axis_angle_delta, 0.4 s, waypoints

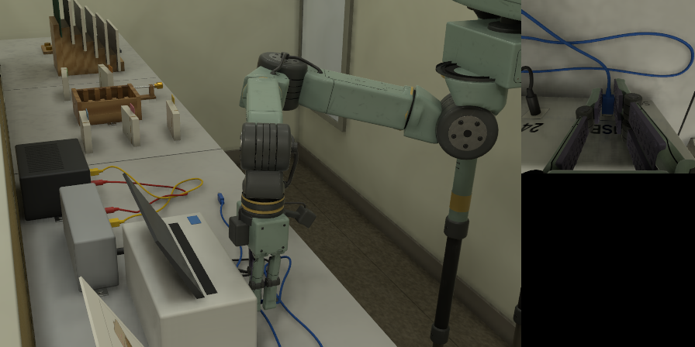R 705 177 64, 4 1 -100, -4 100 1, 15. Base. Camera 1025 1044 666, -32 -86 -39, -94 34 1

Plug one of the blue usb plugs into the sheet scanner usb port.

position: 0.8 -0.1 0.2; rotation: 0.47 0.85 0.25 0.9; gripper: 0.0
base: 0.0 0.0 0.0
